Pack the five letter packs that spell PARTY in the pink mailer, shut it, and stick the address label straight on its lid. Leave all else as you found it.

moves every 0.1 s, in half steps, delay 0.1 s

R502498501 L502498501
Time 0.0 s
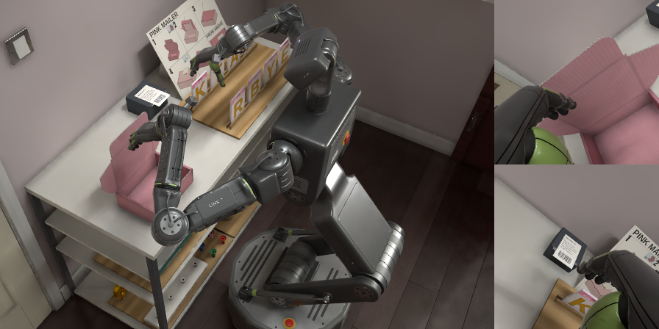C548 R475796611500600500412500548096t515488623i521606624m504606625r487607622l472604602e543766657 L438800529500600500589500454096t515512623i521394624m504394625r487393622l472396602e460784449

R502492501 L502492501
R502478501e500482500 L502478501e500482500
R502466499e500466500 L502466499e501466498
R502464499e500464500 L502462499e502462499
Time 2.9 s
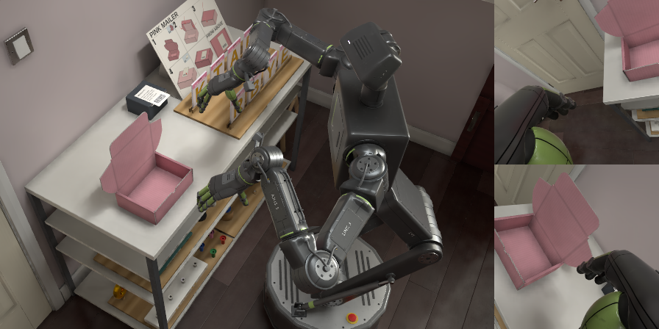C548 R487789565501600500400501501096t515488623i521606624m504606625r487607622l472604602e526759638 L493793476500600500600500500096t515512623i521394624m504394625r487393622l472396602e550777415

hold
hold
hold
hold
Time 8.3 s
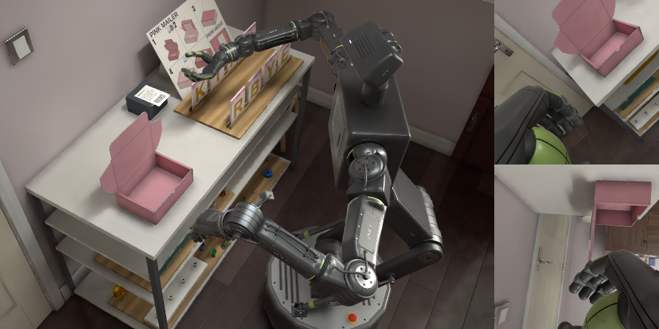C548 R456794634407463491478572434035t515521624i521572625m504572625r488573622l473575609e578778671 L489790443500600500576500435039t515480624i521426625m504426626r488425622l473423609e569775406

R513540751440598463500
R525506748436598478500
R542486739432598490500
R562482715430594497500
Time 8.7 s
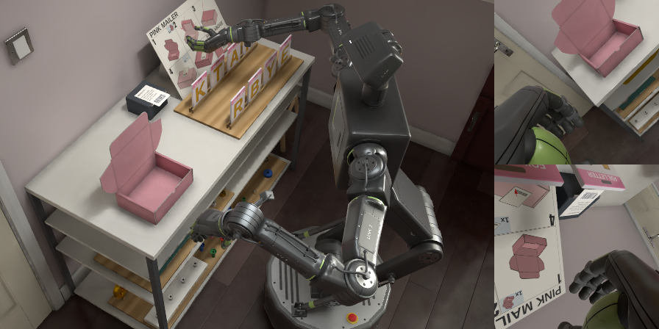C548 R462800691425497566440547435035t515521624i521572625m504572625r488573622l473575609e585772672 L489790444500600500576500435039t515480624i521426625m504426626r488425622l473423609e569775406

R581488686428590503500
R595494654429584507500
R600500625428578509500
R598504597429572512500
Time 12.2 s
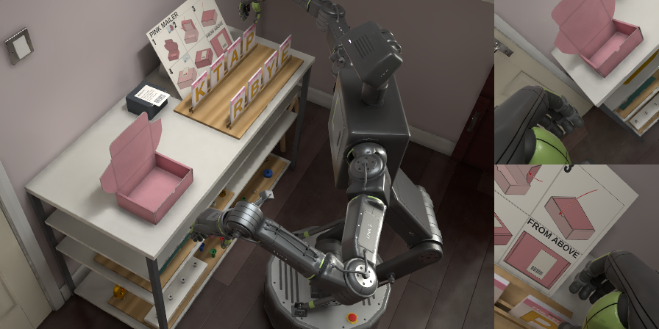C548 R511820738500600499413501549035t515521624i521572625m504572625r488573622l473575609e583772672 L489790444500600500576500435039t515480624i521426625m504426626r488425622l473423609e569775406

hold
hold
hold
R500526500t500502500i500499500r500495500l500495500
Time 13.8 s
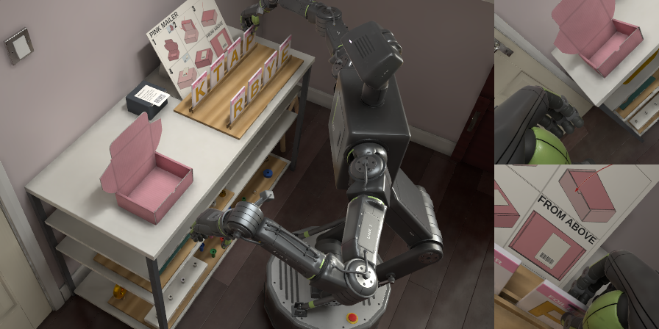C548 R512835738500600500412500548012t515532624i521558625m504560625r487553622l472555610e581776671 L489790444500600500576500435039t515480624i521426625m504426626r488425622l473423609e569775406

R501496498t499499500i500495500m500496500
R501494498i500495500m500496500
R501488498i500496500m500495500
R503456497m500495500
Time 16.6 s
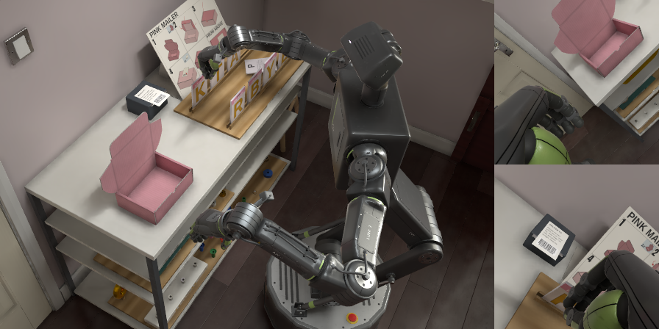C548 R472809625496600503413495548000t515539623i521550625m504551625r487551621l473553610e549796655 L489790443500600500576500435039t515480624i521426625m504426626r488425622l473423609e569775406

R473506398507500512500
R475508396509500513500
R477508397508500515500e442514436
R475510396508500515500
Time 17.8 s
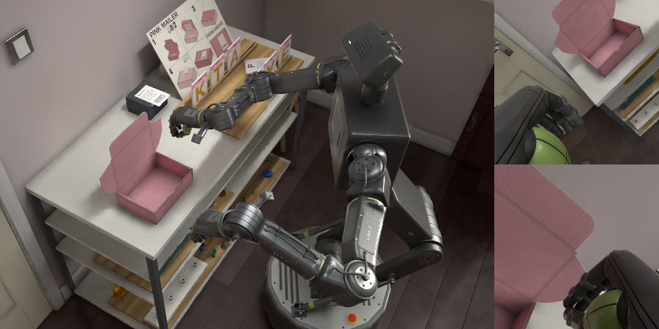C548 R448817558467592519420461545000t515539623i521550625m504551625r487551621l473553610e518802604 L489790443500600500576500435039t515480624i521426625m504426626r488425622l473423609e570775406

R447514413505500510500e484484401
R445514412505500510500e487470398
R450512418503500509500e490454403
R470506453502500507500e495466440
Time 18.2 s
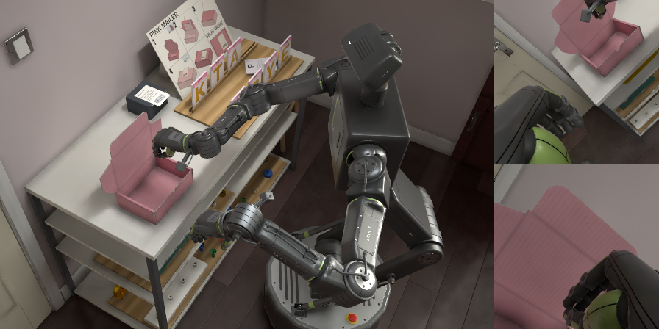C548 R436821539460589524423454543000t515539623i521550625m504551625r487551621l473553610e516795582 L489790443500600500576500435039t515480624i521426625m504426626r488425622l473423609e569775406

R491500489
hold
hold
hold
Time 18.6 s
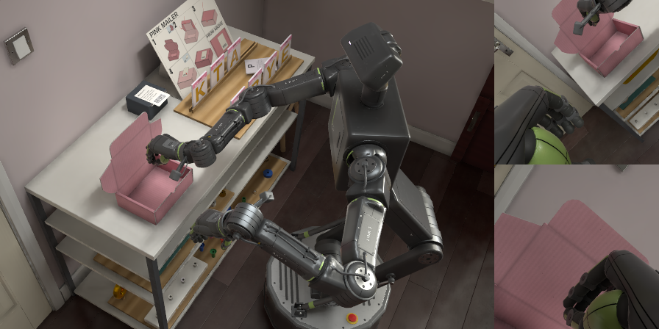C548 R435821537459588524423453543000t515539623i521550625m504551625r487551621l473553610e515794580 L489790443500600500576500435039t515480624i521426625m504426626r488425622l473423609e569775406

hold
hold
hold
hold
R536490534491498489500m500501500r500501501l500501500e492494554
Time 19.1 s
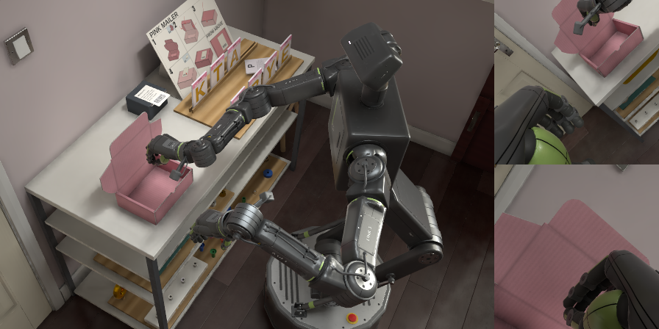C548 R435821537459588524423453543000t515539623i521550625m504551625r487551621l473553610e515794580 L489790443500600500576500435039t515480624i521426625m504426626r488425622l473423609e569775406

R568482565484498476500t500500501i500501500m500503500r500503501l499503500e490492600
R579476583483498472500t500489501i501517502m500515500r500512501l499510500
R577478582484500470500t500494501i500509500m500509500r500508500l500508500
R570482586487504475500t500484501i500521501m500513500r500517500l500518500
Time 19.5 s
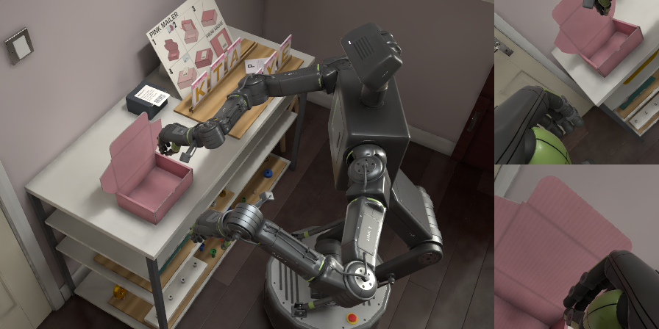C548 R448818550473595514416470546008t515534624i522557626m504559625r487557622l472558610e515794602 L489790444500600500576500435039t515480624i521426625m504426626r488425622l473423609e569775406

R562484590489510480500t500497500i499504499m500504500r500506500l500507500
R554488598493514483500t500487500i499514500m500514500r501511500l500514500e521502575
R546490602496516486500t500479500i500520500m500519501r500520500l499521499e522486580
R543490605497518489500t500467500i500532500m500533500r500533500l499525497e525464589
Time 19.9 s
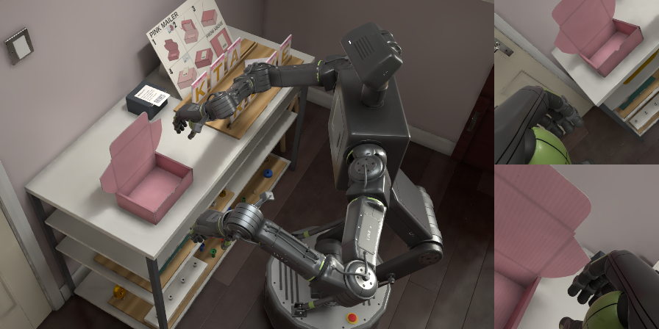C548 R461815569488599508417485554032t515524625i521571626m504570625r488569622l472573610e520795620 L489790443500600500576500435039t515480624i521426625m504426626r488425622l473423609e570775406

R543490607499520491500t500469499i500530498m500528501r500526501l499525493e529448590
R541492607499522491500m500522499r500518499l501515494e536452586
R539492604497520491500t500491498i500508498r500510499l501510495e542464575
R540492602497520491500r500507499e547468571
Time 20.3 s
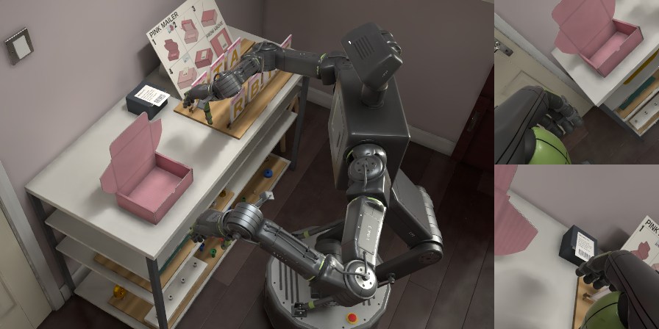C548 R470814592495600508425491566096t515489623i521604624m504603626r487601622l471602604e528785639 L489790443500600500576500435039t515480624i521426625m504426626r488425622l473423609e570775406

R539492604499520491500e554460571
R539492604499520491500e559448568
R539490604499520491500e561448560
R540492602499520491500l500499501e563468553
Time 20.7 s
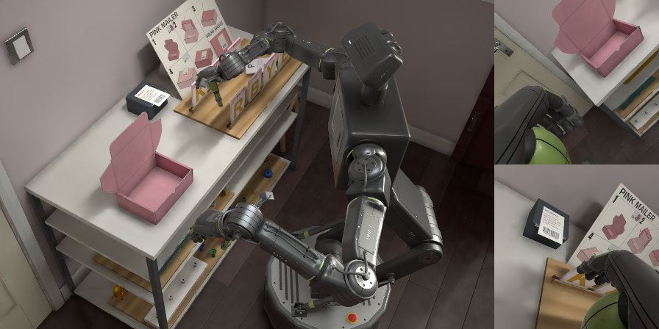C548 R478812614502600506436497577096t515488623i521606624m504606625r487606622l472604602e540775654 L489790443500600500576500435039t515480624i521426625m504426626r488425622l473423609e570775406

R538492602498520493500e562484544
R539494604499520491500l500501500e565494541
R540492602499518491500e564492536
R539494604498520493500 L502498501
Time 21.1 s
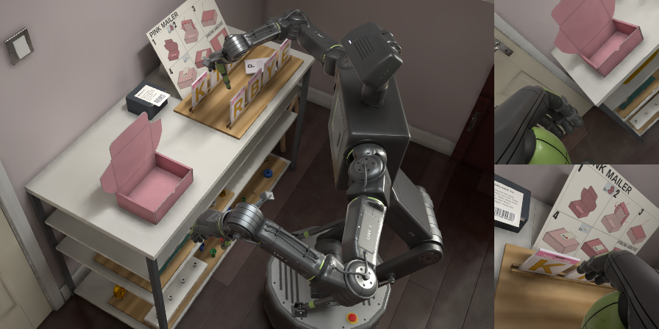C548 R486811637509599504448502585096t515488623i521606624m504606625r487606622l472604603e555772663 L489790443500600500576500435039t515480624i521426625m504426626r488425622l473423609e570775406

R540496602498520493500
R542498601500518494500
R544500601500518494500
R545502599500520494500
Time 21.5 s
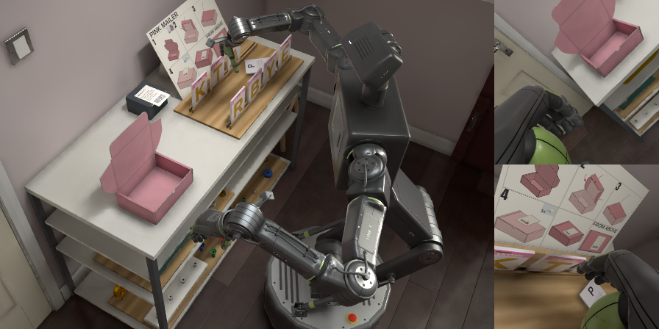C548 R495811659515599501461505592096t515488623i521606624m504606625r487606622l472604603e568772669 L489790443500600500576500435039t515480624i521426625m504426626r488425622l473423609e569775406

R545504598502520494500
R548506596501518496500
R550508597501518496500
R550510595501518496500
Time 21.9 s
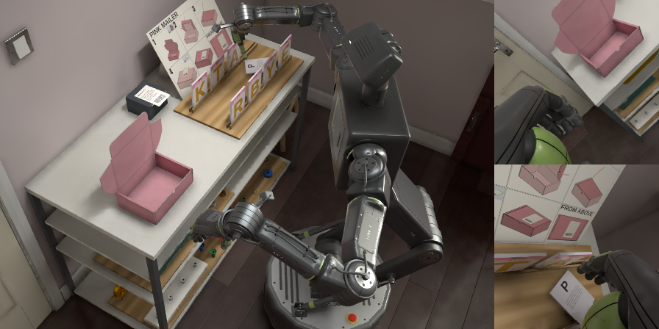C548 R505812681519598498475507597096t515488623i521606624m504606625r487606622l472604603e579771671 L489790443500600500576500435039t515480624i521426625m504426626r488425622l473423609e569775406

R549514592503518497500
R551518593503518497500
R548528590503516497500
R537548570503512497500
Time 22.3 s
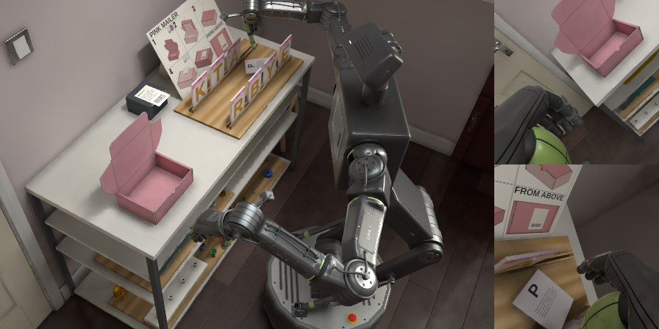C548 R514815699521598497487506599096t515488623i521606624m504606625r487606622l472604603e584770672 L489790444500600500576500435039t515480624i521426625m504426626r488425622l473423609e569775406

R529566549502508499500
R517578526500504500500
R510584514500502500500
R506586506
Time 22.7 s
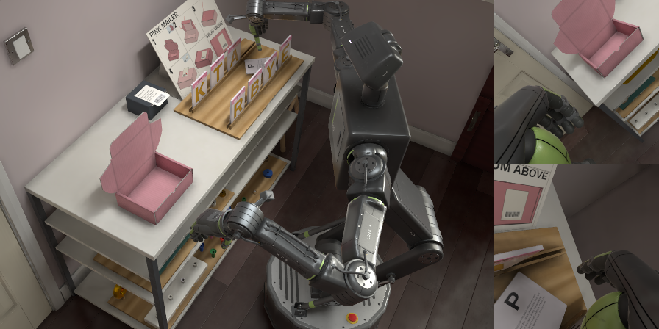C548 R521829711523597496493506600096t515488623i521606624m504606625r487606622l472604603e586771672 L489790444500600500576500435039t515480624i521426625m504426626r488425622l473423609e569775406

R505580504
R504548501502500501500
hold
hold
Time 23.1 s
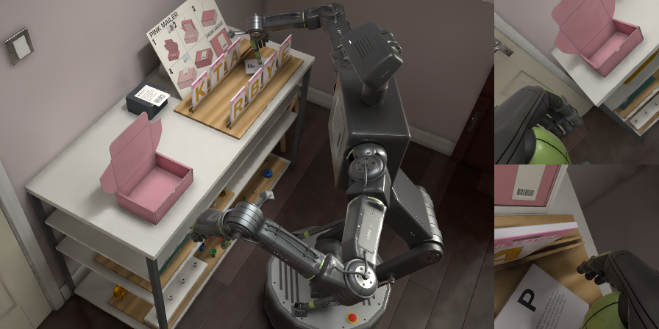C548 R522845713523597496494505600096t515488623i521606624m504606625r487606622l472604603e584773672 L489790444500600500576500435039t515480624i521426625m504426626r488425622l473423609e569775406

R501496498
hold
Rt500497499i500504498m500502499r500501500
Rt499489495i500513494m500509496r500505497l500503498
Rt499482490i500517489m500517490r500511493l499509494
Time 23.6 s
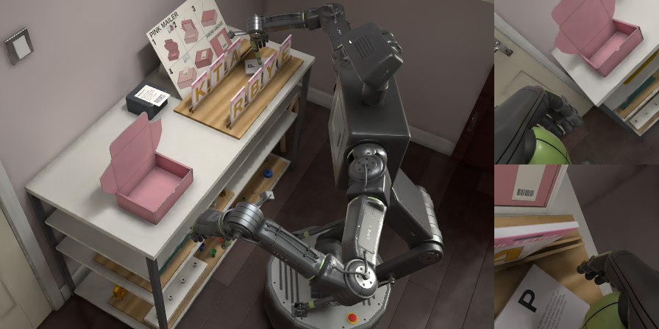C548 R522845712523597497494505600096t515487623i521607623m504607625r487607622l472604603e584773672 L489790444500600500576500435039t515480624i521426625m504426626r488425622l473423609e569775406

Rt503480486i500522484m500518487r500520486l499513490
Rt503485488i500513488r500516489l497519483
Rt500492492m500510492
Rr500507494
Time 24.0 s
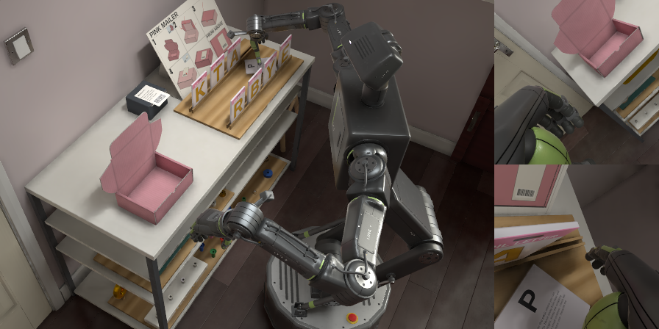C548 R522845712523597497494505600096t517465609i521629608m504626612r487625609l471619591e584773672 L489790444500600500576500435039t515480624i521426625m504426626r488425622l473423609e569775406

Rt497499498l499504495
R502500499t500504503i500496504m500495504r500496504l502496505
R505512497499500502500t500505505r500495504
R507526496496500505500t501508507i500490508m500489508r500490508l502491509
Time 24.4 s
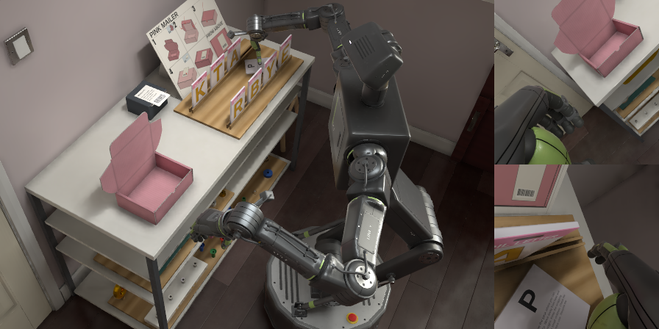C548 R522845712523597497494505600096t515465608i521628609m504628611r487628608l470622588e584773672 L489790444500600500576500435039t515480624i521426625m504426626r488425622l473423609e569775406

R509532497496498505500t500511508i500489509m500490508
R509532499498498506500t500510507i500489508m500494505r500495504l500495505
R505530497t500508505i500495504m500495504r500495504
R503526497499500502500t500502502m500499500r500495503
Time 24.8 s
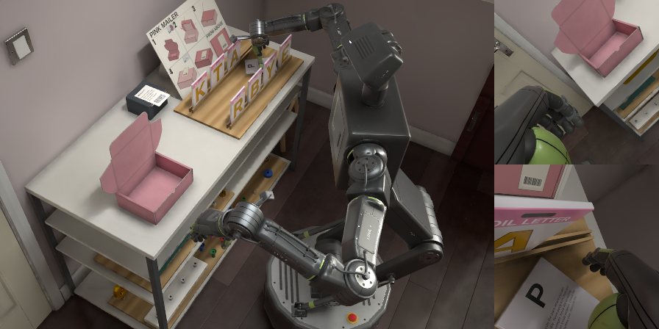C548 R523853712519598495492507599096t515477617i521616619m504618619r487620614l472612597e585773672 L489790444500600500576500435039t515480624i521426625m504426626r488425622l473423609e569775406

R501526498t500497497i500497501m500497501
R500524500t500497498i500498501m500498501r500498501
R500514500t500502501m501500500
Rt500504501i500498501m501500500
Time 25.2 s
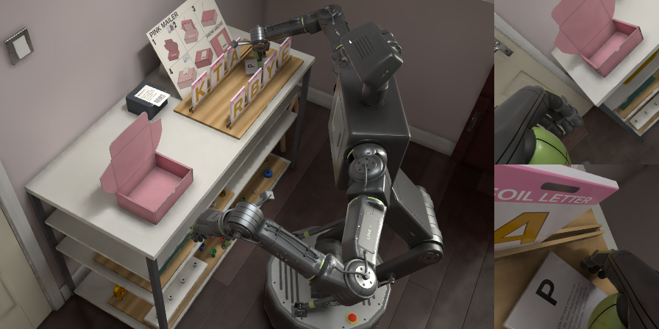C548 R523859712519598494492507599096t515476616i521613620m504615620r487615617l472612597e583775672 L489790444500600500576500435039t515480624i521426625m504426626r488425622l473423609e569775406

Rt501500500i500501500m500500501
Rt500504502i500495503m500496503r500495503l500496503
Rm499495503
Ri500493504m500494503r500495503l500496503
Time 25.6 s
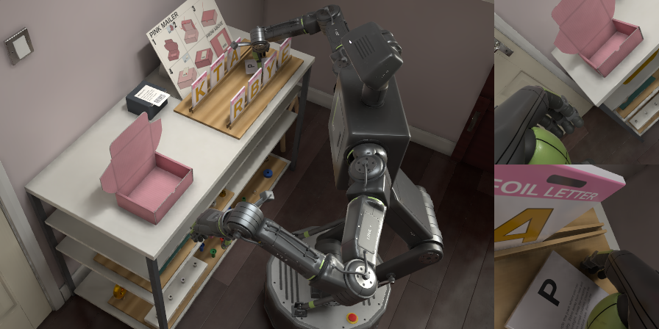C548 R523859712519598494492507599096t515480618i521612621m504613622r487613618l472610598e583775672 L489790444500600500576500435039t515480624i521426625m504426626r488425622l473423609e569775406

R501498498i500494503m500494503r500495503l500494504
Rt500504502i500494502m500495502r500495502l500494504
Rt500504502i500494502m500494501r500495501
Rt500504502i500495501m500494501r500495500l500497502
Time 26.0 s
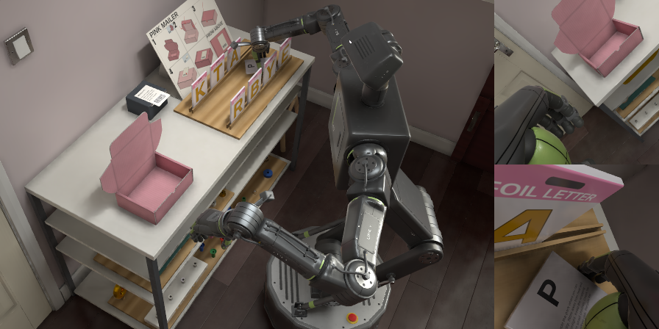C548 R523858712519598495492507599096t515484621i521604625m504608625r488606622l472604603e583775672 L489790444500600500576500435039t515480624i521426625m504426626r488425622l473423609e569775406

Rt500504502r500495500l501497502
Rt500499499i501502499m500494500r500495500l501496502
Rr500495500
Rm500495500r500495500l500498501
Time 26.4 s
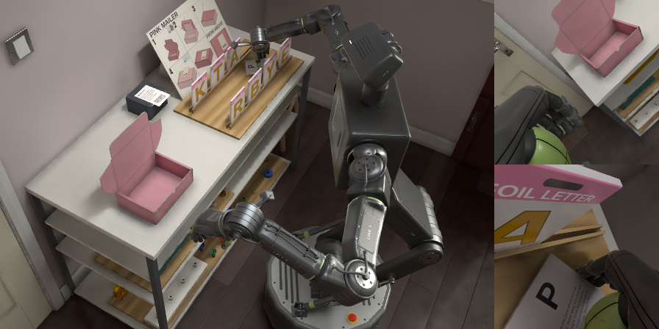C548 R523858712519598495492507599096t515484621i520601626m504601625r488600621l472600605e583775672 L489790444500600500576500435039t515480624i521426625m504426626r488425622l473423609e569775406

Rm500494500r500495500l500498501
Rt500499499m500494500r500494500
Rm500494500r500499500l500498501
Rt500503501i500501500m500501500
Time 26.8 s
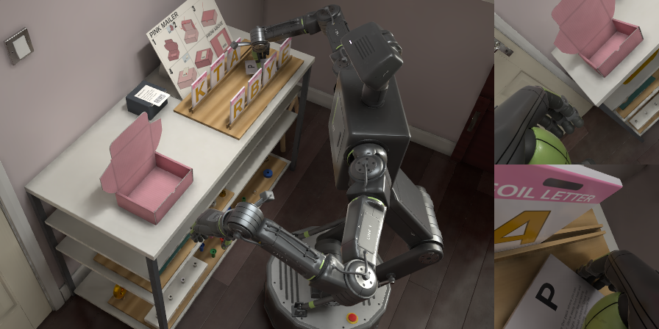C548 R523858712519598495492507599096t515482620i521601626m504595625r488595621l472597606e583775672 L489790443500600500576500435039t515480624i521426625m504426626r488425622l473423609e569775406

Rt500509503i500499500m500501500
Rt500513504i500496501m500500501r500498500
Rt499510503m500497501
R502500501i501494502m500493500l500499501
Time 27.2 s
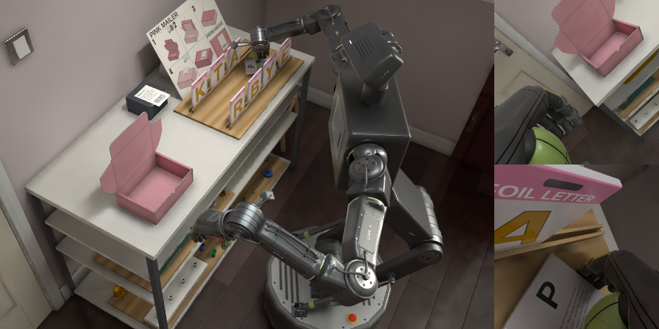C548 R523858712519598495492506599096t516488622i520602625m504598625r487598621l472596606e583775672 L489790443500600500576500435039t515480624i521426625m504426626r488425622l473423609e569775406

R501490502t497505501
R499478504r501495501
R498466508r501494501
R498460508
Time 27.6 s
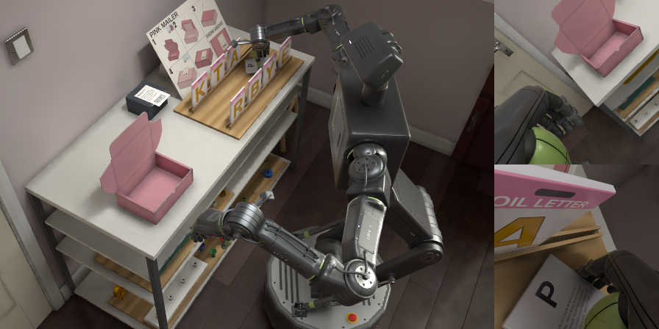C548 R523855712519598495492507599095t516488622i521600626m504597625r488597621l473593608e584774672 L489790444500600500576500435039t515480624i521426625m504426626r488425622l473423609e569775406

R498456508
R498454508
R500470506
Rt496505501m501493500r500496501
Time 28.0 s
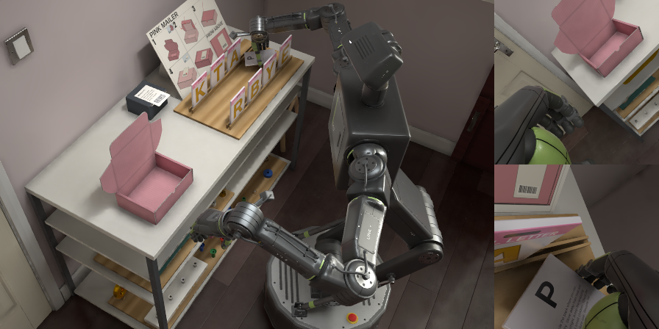C548 R522847714519598494492507599095t516488622i521600626m504597625r488597621l473593608e586772672 L489790444500600500576500435039t515480624i521426625m504426626r488425622l473423609e569775406

R500498500
hold
R501492498
R501458498
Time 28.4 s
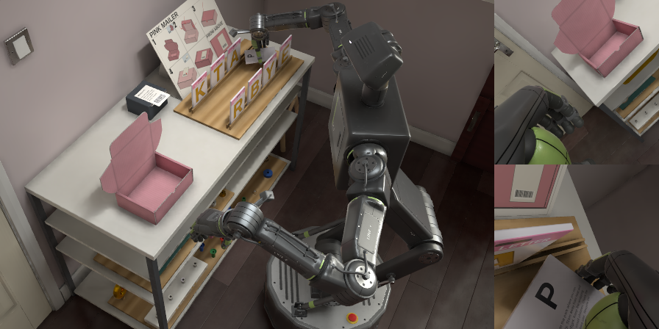C548 R522846715519598494492507599096t514487622i521599626m504596625r488596622l473594608e586772672 L489790444500600500576500435039t515480624i521426625m504426626r488425622l473423609e569775406

R500424500
R502408499
R502406499
R501406496498498499500t499506501i499498500m500494500r500497500
